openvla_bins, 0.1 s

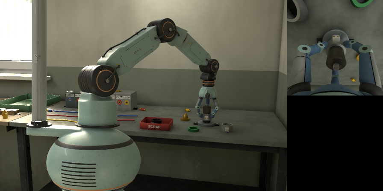R 327 99 1548, 0 98 17, -73 -12 67, 45, tips 0 -29 146, 28 16 146, -26 15 146. Base. Camera 422, 0 -98 -17

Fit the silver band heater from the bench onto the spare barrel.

128 131 128 128 128 128 53 128 128 128 128 128 128 128 128 128 128 128 128
